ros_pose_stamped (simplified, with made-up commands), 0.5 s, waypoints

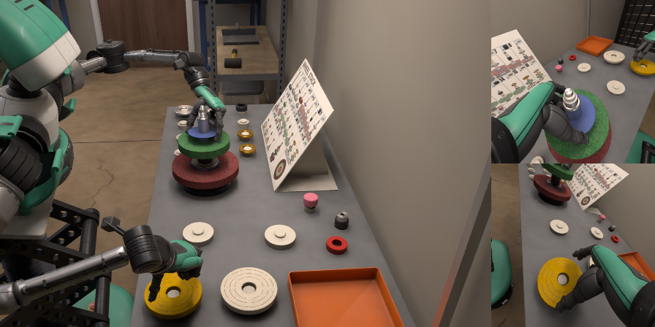R 369 -367 857, -12 13 -98, 74 67 0, 96, tips 15 -12 123, 23 105 125, 6 106 125, -10 40 66, -21 39 60. L 503 82 951, -33 -34 -88, -79 61 6, 55, tips 15 4 124, 16 -87 125, 7 -45 62, -10 -43 56, -22 -42 51. Base. Camera 371 -1066 1574, 18 83 -53, 98 -21 0
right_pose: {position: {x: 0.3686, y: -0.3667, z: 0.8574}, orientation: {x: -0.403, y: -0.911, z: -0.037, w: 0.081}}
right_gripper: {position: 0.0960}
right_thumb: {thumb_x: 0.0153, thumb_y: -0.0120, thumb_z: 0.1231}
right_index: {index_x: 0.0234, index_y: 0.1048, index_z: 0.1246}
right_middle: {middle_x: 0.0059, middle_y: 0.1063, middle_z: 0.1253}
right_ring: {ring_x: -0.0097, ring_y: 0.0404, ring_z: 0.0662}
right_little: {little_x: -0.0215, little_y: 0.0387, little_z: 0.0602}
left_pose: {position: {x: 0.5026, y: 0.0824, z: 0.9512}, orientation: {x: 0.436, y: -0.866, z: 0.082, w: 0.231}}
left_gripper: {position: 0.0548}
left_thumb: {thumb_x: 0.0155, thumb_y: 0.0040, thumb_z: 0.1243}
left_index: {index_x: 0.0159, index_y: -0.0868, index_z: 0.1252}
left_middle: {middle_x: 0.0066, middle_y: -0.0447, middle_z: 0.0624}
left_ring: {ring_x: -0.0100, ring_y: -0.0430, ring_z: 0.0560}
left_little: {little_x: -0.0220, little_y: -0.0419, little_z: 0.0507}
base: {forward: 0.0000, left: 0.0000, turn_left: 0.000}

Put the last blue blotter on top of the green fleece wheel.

right_pose: {position: {x: 0.3687, y: -0.3665, z: 0.8575}, orientation: {x: -0.403, y: -0.911, z: -0.037, w: 0.081}}
right_thumb: {thumb_x: 0.0160, thumb_y: -0.0122, thumb_z: 0.1235}
right_index: {index_x: 0.0234, index_y: 0.1059, index_z: 0.1245}
right_middle: {middle_x: 0.0055, middle_y: 0.1063, middle_z: 0.1253}
right_ring: {ring_x: -0.0098, ring_y: 0.0406, ring_z: 0.0662}
right_little: {little_x: -0.0213, little_y: 0.0387, little_z: 0.0604}
left_pose: {position: {x: 0.5027, y: 0.0830, z: 0.9486}, orientation: {x: 0.436, y: -0.866, z: 0.082, w: 0.231}}
left_gripper: {position: 0.0612}
left_thumb: {thumb_x: 0.0158, thumb_y: 0.0093, thumb_z: 0.1239}
left_index: {index_x: 0.0155, index_y: -0.0931, index_z: 0.1254}
left_middle: {middle_x: 0.0066, middle_y: -0.0447, middle_z: 0.0633}
left_ring: {ring_x: -0.0101, ring_y: -0.0433, ring_z: 0.0560}
left_little: {little_x: -0.0216, little_y: -0.0419, little_z: 0.0506}
base: {forward: 0.0001, left: -0.0001, turn_left: 0.000}
